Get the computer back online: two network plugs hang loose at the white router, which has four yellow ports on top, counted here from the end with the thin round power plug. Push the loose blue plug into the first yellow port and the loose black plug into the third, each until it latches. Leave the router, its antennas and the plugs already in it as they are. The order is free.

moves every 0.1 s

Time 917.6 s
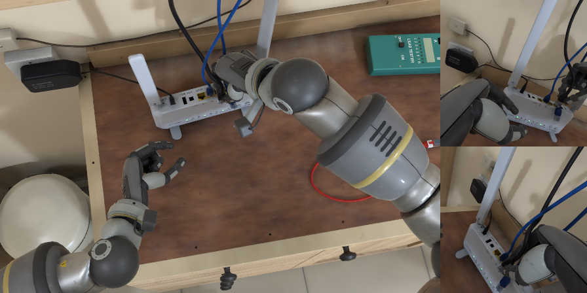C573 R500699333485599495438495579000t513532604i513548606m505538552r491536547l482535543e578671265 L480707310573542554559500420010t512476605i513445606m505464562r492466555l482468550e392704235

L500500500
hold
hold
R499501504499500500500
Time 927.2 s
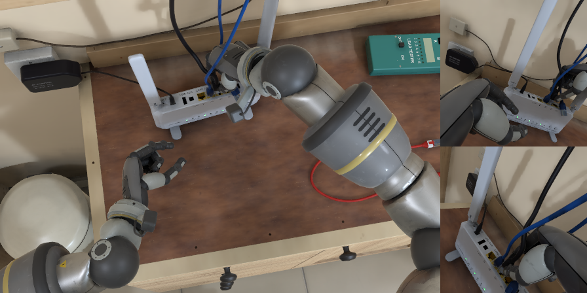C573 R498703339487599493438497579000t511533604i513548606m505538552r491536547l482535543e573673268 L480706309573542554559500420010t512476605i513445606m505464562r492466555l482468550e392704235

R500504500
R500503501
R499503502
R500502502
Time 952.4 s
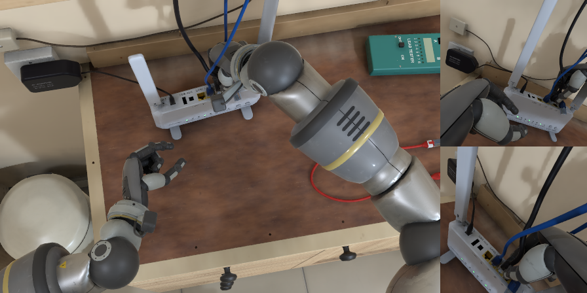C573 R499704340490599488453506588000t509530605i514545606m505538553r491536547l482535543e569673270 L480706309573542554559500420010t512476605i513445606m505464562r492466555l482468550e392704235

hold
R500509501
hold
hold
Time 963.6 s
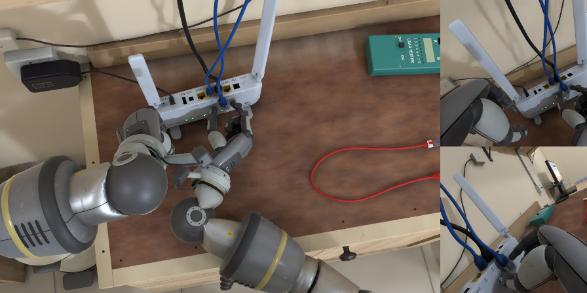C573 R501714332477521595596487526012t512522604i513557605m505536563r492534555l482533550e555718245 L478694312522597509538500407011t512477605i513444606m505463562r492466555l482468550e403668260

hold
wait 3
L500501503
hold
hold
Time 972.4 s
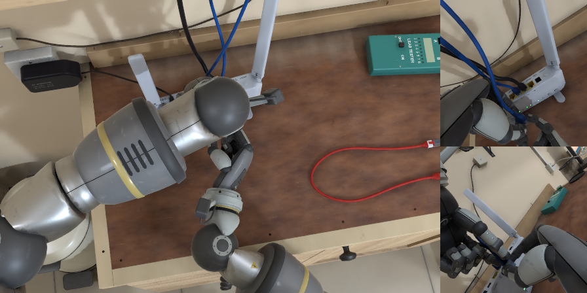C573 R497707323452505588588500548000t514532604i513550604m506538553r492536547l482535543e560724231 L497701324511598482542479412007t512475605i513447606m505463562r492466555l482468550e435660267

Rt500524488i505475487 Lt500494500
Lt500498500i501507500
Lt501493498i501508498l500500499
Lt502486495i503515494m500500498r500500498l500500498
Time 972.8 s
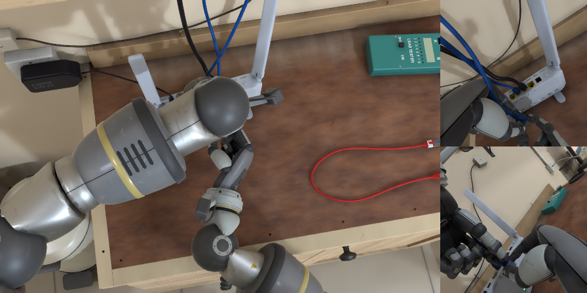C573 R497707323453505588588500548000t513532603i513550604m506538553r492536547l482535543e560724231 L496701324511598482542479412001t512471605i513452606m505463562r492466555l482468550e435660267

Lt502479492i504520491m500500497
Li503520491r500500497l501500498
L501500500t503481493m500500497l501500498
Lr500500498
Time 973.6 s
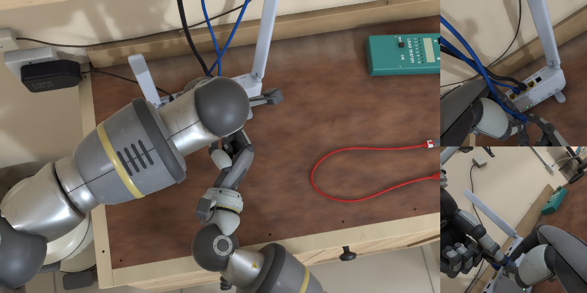C573 R498707323453505588588500547000t513532603i513550604m506538553r492536547l482535543e560724231 L496701324511598482542479412000t510468604i514453606m505463556r492466550l483467545e435660267

hold
hold
Rt501512495i502486495 Lm500499498r500499499l500499499
Rt500499500i500499500
Ri500501500
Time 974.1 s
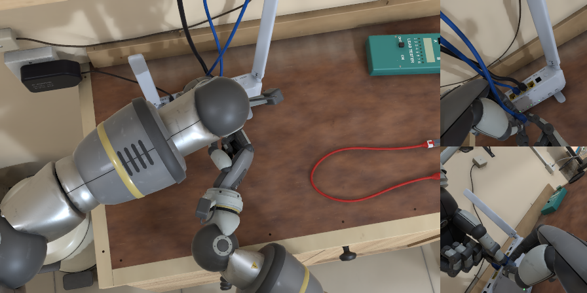C573 R498707323453505588588500547001t513531603i513551605m506538553r492536547l482535543e560724231 L496701324511598482542479412000t510468604i514453606m505462553r492465548l482466543e435660267

hold
Rt499500500 Lr500499499l500499499
Rt499499500i500500499
Rt499498500i500501500
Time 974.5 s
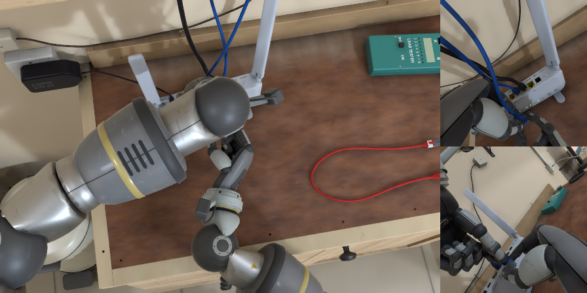C573 R497707323452505588588500548003t513530604i513553605m506538553r492536547l482535543e560724231 L497701324511598482542479412000t510468604i514453606m505462553r492465547l482465543e435660267

Rt500498500
R501500498498500500500t500499500 L498498502501502500500
R503501494494500498500 L494496505504506501500e489490501
R505501494490501497500 L491495507507508501500e484487501
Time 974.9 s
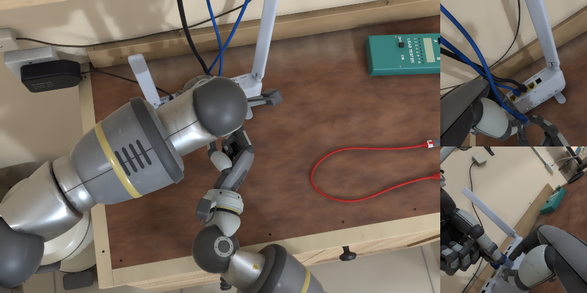C573 R498707322452509588588501548005t512528604i513554605m506538553r492536547l482535543e560724230 L496701325510598484539481410000t510468604i514453606m505462553r492464547l482465542e433658267

R506500497489503496500t500498500m500499502r500500501l500500501 L491495508507509501500e484492500
R507500502489506495500t500497500m500498504r500499503l500499503 L492497509507509500500e486500499
R507501505489508494500m500498504r500497504l501498505 L492499511506508501500e488505499
R507500506489508494500t501498501m500500505r500499505 L492499511506507501500
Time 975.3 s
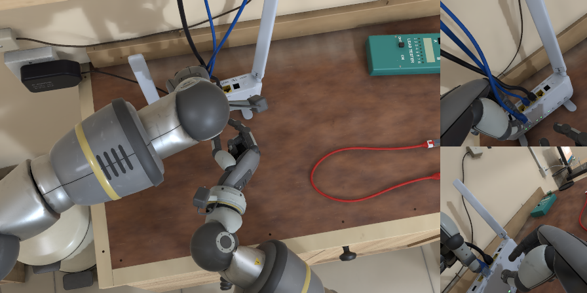C573 R501708322461526588591502540006t512526604i513554605m506536556r492534550l482534545e558724233 L492699329507599493527491404000t510468604i514453606m505462553r492464547l482465542e428657267

R507500507489508494500l500500503 L495500510505506501500
R506499506492507495500t500499501m500501504r500501503l500500502 L496500510504505501500
R503500502496504498500m500500502r500500502 L497501509503504501500
Ri500500501m500500502r500500502l500500501 L499502509502503500500
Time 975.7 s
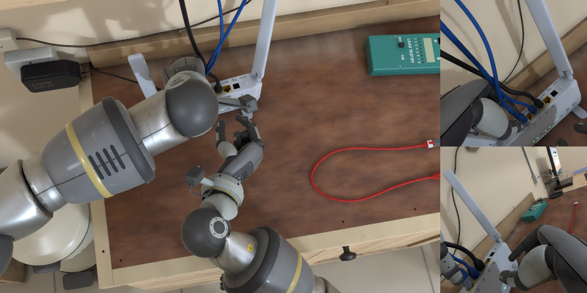C573 R504708324471539587595500532008t513524605i513554605m506536561r492534554l482533549e554723238 L490699334506600498519497402000t510468604i514453606m505462553r492464547l482465542e426658267

Rl500500501 L500502508
L501502505
hold
L500500501
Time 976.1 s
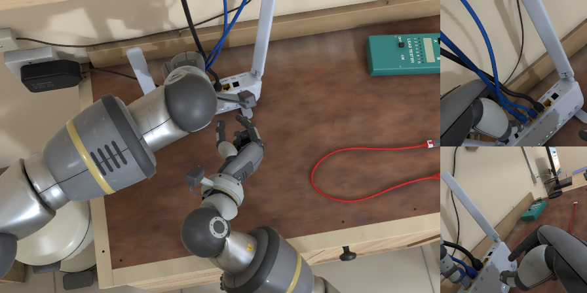C573 R504708324471539587595500532008t513524605i513554606m506536562r492534555l482533550e553723238 L490700336506600499518498402000t510468604i514453606m505462553r492464547l482465542e427658267

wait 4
R500499501
hold
hold
hold
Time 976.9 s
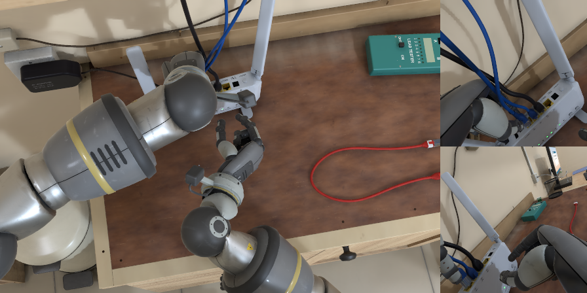C573 R504708324471539587595501532008t513524605i513554606m506536562r492534555l482533550e553723238 L490700336506600499518498402000t510468604i514453606m505462553r492464547l482465542e427658267

L500501500502498500500
L500502500505497500500
L500502499505496500500
L500501499505496500500
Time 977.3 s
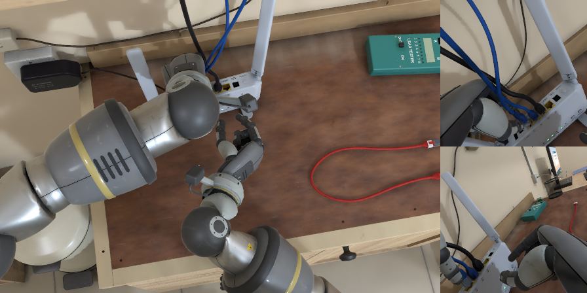C573 R504708324471539587595501532008t513524605i513554606m506536562r492534555l482533550e553723238 L490700336506600505522503402000t510468604i514453606m505462553r492464547l482465542e426659267

L500501499505496500500
L500502499505496500500
hold
hold
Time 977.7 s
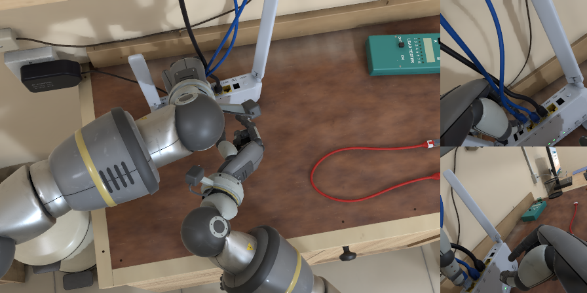C573 R504708324471539587595501532008t513524605i513554606m506536562r492534555l482533550e553723238 L490701336505599511527510404000t510468604i514453606m505462553r492464547l482465542e426660266

hold
hold
hold
hold
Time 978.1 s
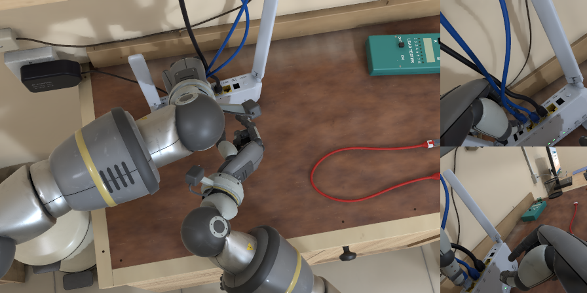C573 R504708324471539587595501532008t513524605i513554606m506536562r492534555l482533550e553723238 L490701336505599511527510404000t510468604i514453606m505462553r492464547l482465542e426660266

hold
hold
hold
hold
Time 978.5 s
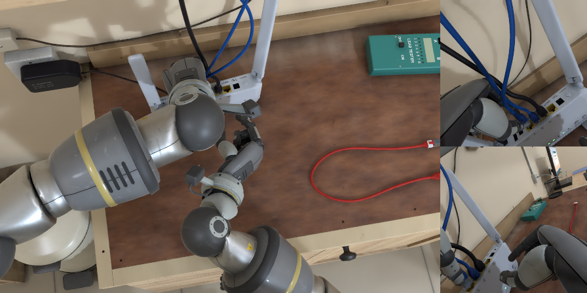C573 R504708324471539587595501532008t513524605i513554606m506536562r492534555l482533550e553723238 L490701336505599511527510404000t510468604i514453606m505462553r492464547l482465542e426660266

hold
hold
L500501500500499500500
hold
L501502500500499500500
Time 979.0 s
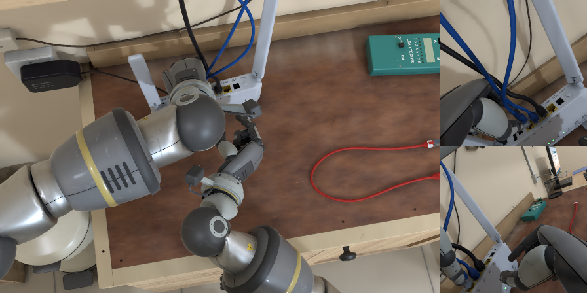C573 R504708324471539587595501532008t513524605i513554606m506536562r492534555l482533550e553723238 L490701336505599511527510404000t510468604i514453606m505462553r492464547l482465542e426660267

L501502500500498500500
hold
hold
hold
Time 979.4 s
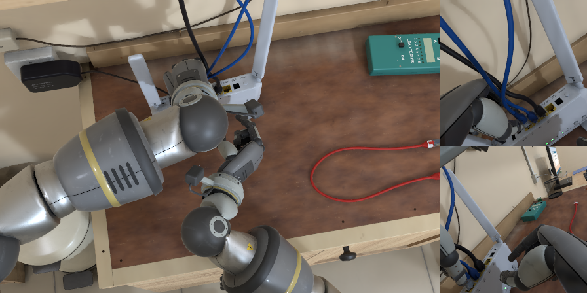C573 R504708324471539587595500532008t513524605i513554606m506536562r492534555l482533550e553723238 L490702336505599512529510405000t510468604i514453606m505462553r492464547l482465542e427660267

L499500500
hold
L499500499
L500501499
hold
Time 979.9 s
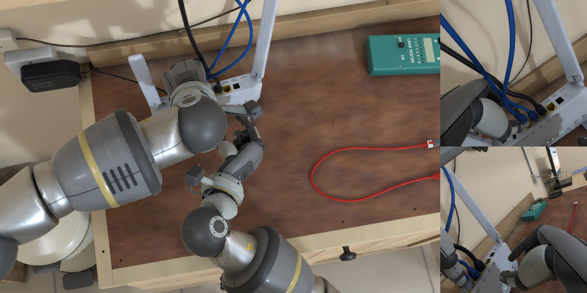C573 R504708324471539587595500532008t513524605i513554606m506536562r492534555l482533550e553723238 L490702336505599512529510405000t510468604i514453606m505462553r492464547l482465542e426660266

L500502500
L500503500
L500504500
L500504500
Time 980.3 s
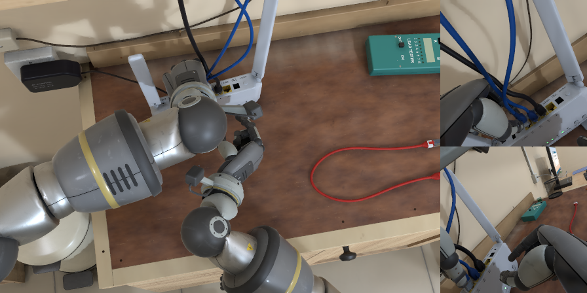C573 R504708324471539587595500532008t513524605i513554606m506536562r492534555l482533550e553723238 L490702336505599512529510405000t510468604i514453606m505462553r492464547l482465542e426661266

L500504500
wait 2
L500504500
hold
L501504500
L501504500500499500500
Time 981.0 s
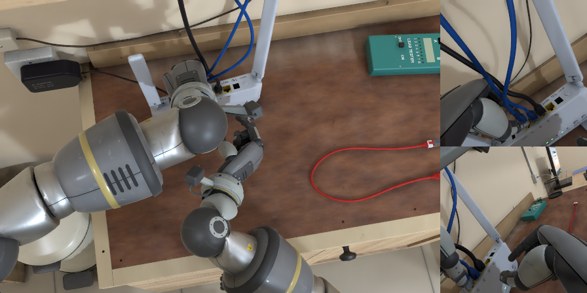C573 R504708324471539587595500532008t513524605i513554606m506536562r492534555l482533550e553723238 L490702336505599512529510405000t510468604i514454606m505462553r492464547l482465542e426661266

L501503500
L501503500499499500500
hold
hold
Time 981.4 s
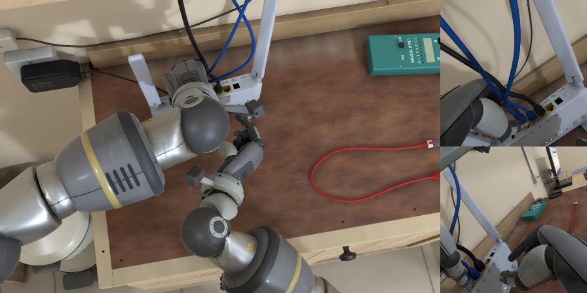C573 R504708324471539587595500532008t513524605i513554606m506536562r492534555l482533550e553723238 L491702336505599512531510405000t510468604i514454605m505462553r492464547l482465542e427661267

hold
hold
L501503501500500500500
L501503501500499500500
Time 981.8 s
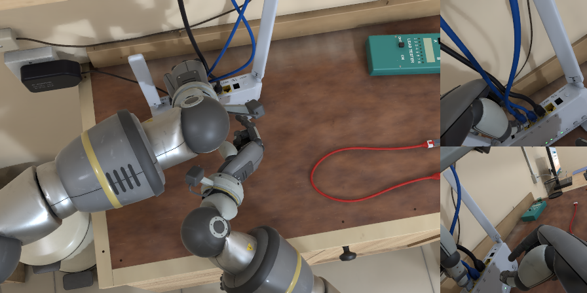C573 R504708324471539587595500532008t513524605i513554606m506536562r492534555l482533550e553723238 L491702336505599512531510405000t509468604i514454605m505462553r492464547l482465542e427661267

hold
L501502500500499500500
hold
L501502501500499500500
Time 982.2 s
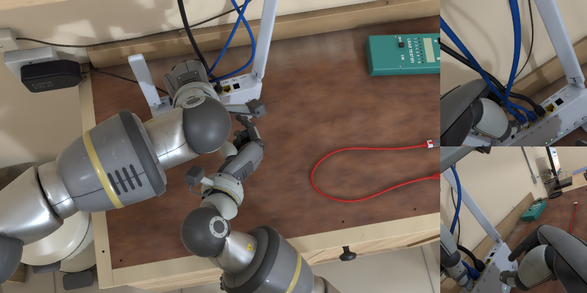C573 R504708324471539587595500532008t513524605i513554606m506536562r492534555l482533550e553723238 L491702336505599512532510406000t509468604i514454605m505462553r492464547l482465542e428661267

hold
hold
L501502500
hold
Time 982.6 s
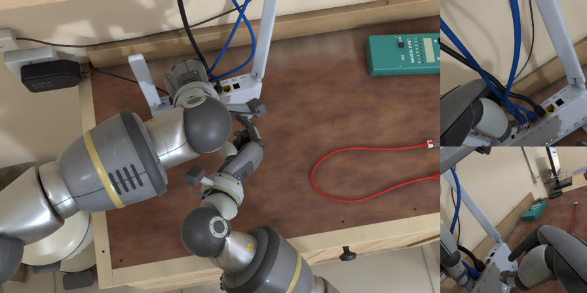C573 R504708324471539587595500532008t513524605i513554606m506536562r492534555l482533550e553723238 L491702336505599512533510406000t509468604i514454605m505462553r492464547l482465542e428661267

hold
L501501500
L501500500
hold
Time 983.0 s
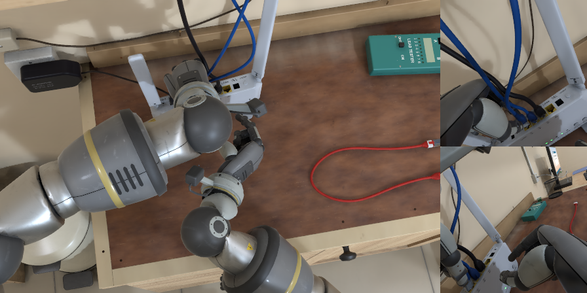C573 R504708324471539587595500532008t513524605i513554606m506536562r492534555l482533550e553723238 L491702336505599512533510406000t509468604i514454605m505462553r492464547l482465542e428661267

L501500500
hold
L501500501
hold
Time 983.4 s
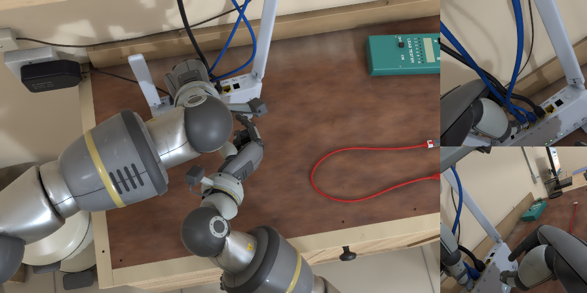C573 R504708324471539587595500532008t513524605i513554606m506536562r492534555l482533550e553723238 L491702336505599512533510406000t509468604i514454605m505462553r492464547l482465542e428661267

L501500500
Le501496500
hold
hold
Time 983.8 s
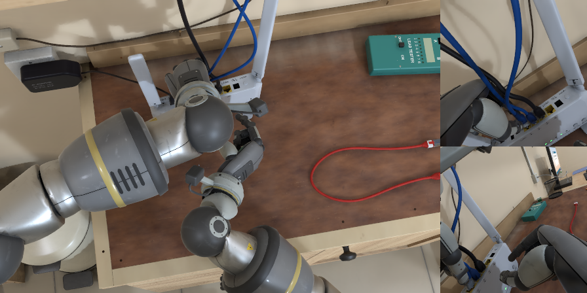C573 R504708324471539587595500532008t513524605i513554606m506536562r492534555l482533550e553723238 L491702336505599512533510406000t509468604i514454605m505462553r492464547l482465542e428659267

hold
hold
hold
L500501500
L500502500
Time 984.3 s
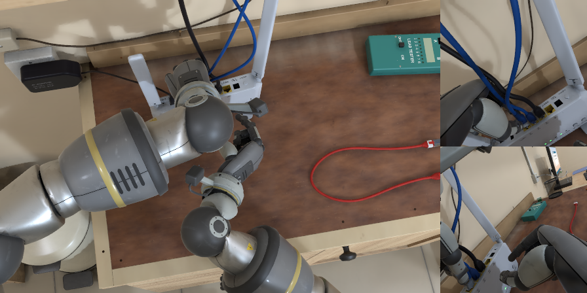C573 R504708324471539587595500532008t513524605i513554606m506536562r492534555l482533550e553723238 L491702336505599512533510406000t509468604i514454605m505462553r492464547l482465542e428660267

L500503500
L500503500
L500503500
L500503500
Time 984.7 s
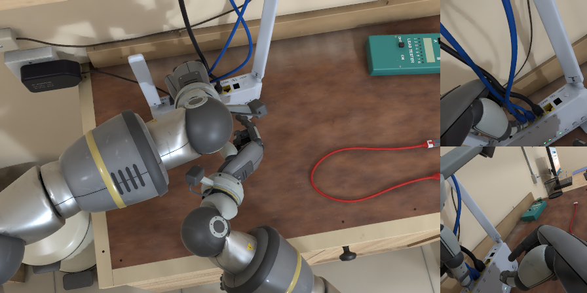C573 R504708324471539587595500532008t513524605i513554606m506536562r492534555l482533550e553723238 L491703336505599512533510406000t509468604i514454605m505462553r492464547l482465542e428660266

hold
L500502500
hold
hold
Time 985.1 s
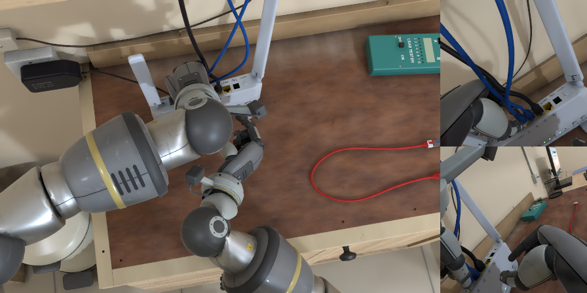C573 R504708324471539587595500532008t513524605i513554606m506536562r492534555l482533550e553723238 L491704336505599512533510406000t509468604i514454605m505462553r492464547l482465542e428661266

hold
L500502500498500500500t506476489i504525487r500499500
L500503501496500499500t506475488i505526486
L500504501496500499500
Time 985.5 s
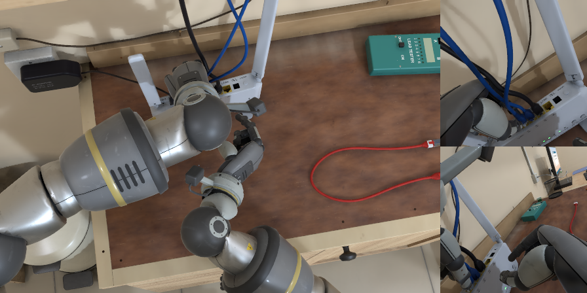C573 R504708324471539587595500532008t513524605i513554606m506536562r492534555l482533550e553723238 L491704336505599509533507406000t509468604i514454605m505462553r492464547l482465542e429661266

L499505501497500499500t506475488
L500505500
L500505500499500500500
L500506500
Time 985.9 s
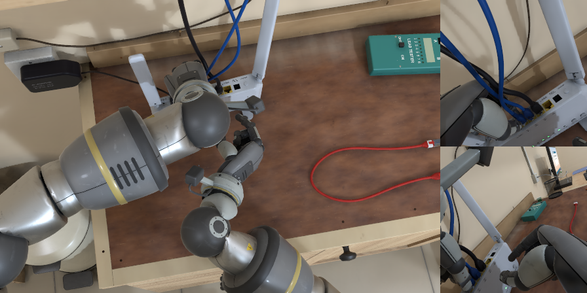C573 R504708324471539587595500532008t513524605i513554606m506536562r492534555l482533550e553723238 L491705336506600507533505406000t508467604i514454605m505462553r492464547l482465542e429661266

L500508500
L500509500
L500510500
hold
hold
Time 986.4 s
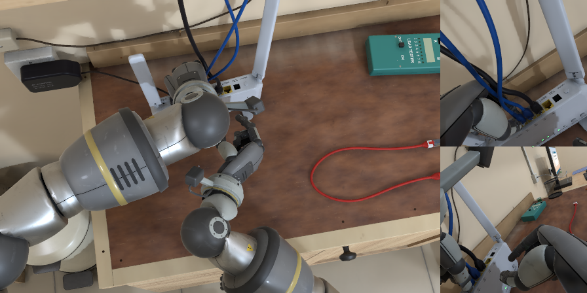C573 R504708324471539587595500532008t513524605i513554606m506536562r492534555l482533550e553723238 L491706336506600507533505406000t508467603i514454605m505462553r492464547l482465542e429662266

hold
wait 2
L500506500
L501504500t506481492i504521490
L501504500t502493498i501507498
